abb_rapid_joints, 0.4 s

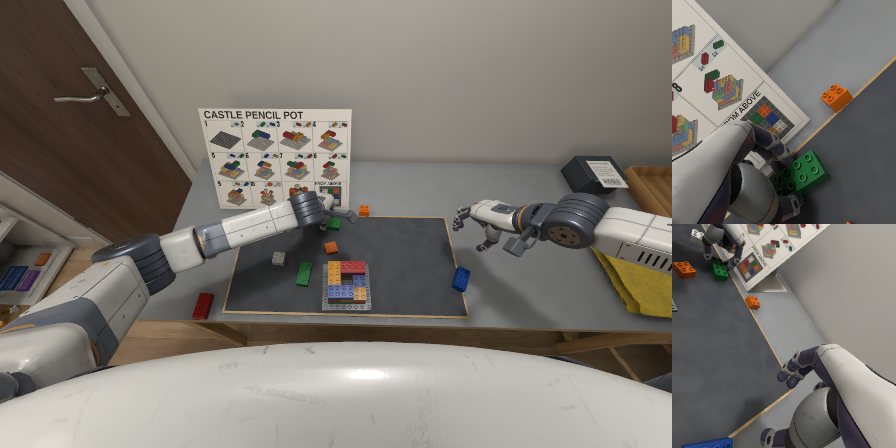R joints 77 86 -108 120 60 -28 18, 426 -337 142, 0 0 -100, 87 49 0, 55, tips 14 12 125, 24 81 126, 6 82 125, -10 40 66, -22 39 59. L joints 45 23 -77 91 17 -64 62, 545 20 37, -1 0 -100, -98 21 1, 26, tips 15 -25 124, 24 -66 125, 6 -66 125, -10 -40 62, -21 -39 56. Torso joints 760. Base. Head -1 58. Camera 119 -1 697, 53 -1 -85, -2 -100 0
T_ROB_R: MoveAbsJ [76.6,86.2,-108.1,120.4,60.3,-27.8,17.6], vmax, fine, tool0;
T_ROB_R: g_MoveTo 54.6;
T_ROB_R: Set_thumb [14.4,11.8,124.8];
T_ROB_R: Set_index [23.7,81.3,125.6];
T_ROB_R: Set_middle [6.4,81.5,125.4];
T_ROB_R: Set_ring [-9.7,39.8,65.6];
T_ROB_R: Set_little [-21.7,39.1,59.4];
T_ROB_L: MoveAbsJ [45.4,23.0,-77.3,90.9,17.4,-63.8,62.4], vmax, fine, tool0;
T_ROB_L: g_MoveTo 26.2;
T_ROB_L: Set_thumb [15.2,-24.5,123.9];
T_ROB_L: Set_index [24.1,-65.9,125.4];
T_ROB_L: Set_middle [5.9,-65.5,124.9];
T_ROB_L: Set_ring [-9.7,-40.1,61.6];
T_ROB_L: Set_little [-20.6,-39.1,55.6];
Set_torso [759.5];
Set_base [0.0,0.0,0.0];
Set_head [-1.2,57.9];

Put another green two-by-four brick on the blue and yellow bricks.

T_ROB_R: MoveAbsJ [76.7,86.3,-108.0,120.5,60.5,-27.9,17.5], vmax, fine, tool0;
T_ROB_R: g_MoveTo 54.8;
T_ROB_R: Set_thumb [14.5,11.4,124.8];
T_ROB_R: Set_index [23.7,81.7,125.6];
T_ROB_R: Set_middle [5.7,81.4,125.5];
T_ROB_R: Set_little [-21.6,39.1,59.5];
T_ROB_L: MoveAbsJ [50.2,27.9,-80.1,102.5,26.3,-61.9,50.8], vmax, fine, tool0;
T_ROB_L: g_MoveTo 11.6;
T_ROB_L: Set_thumb [17.3,-45.8,117.3];
T_ROB_L: Set_index [22.7,-54.6,122.2];
T_ROB_L: Set_middle [5.5,-55.1,120.9];
T_ROB_L: Set_ring [-9.7,-40.1,58.6];
T_ROB_L: Set_little [-20.8,-39.7,52.7];
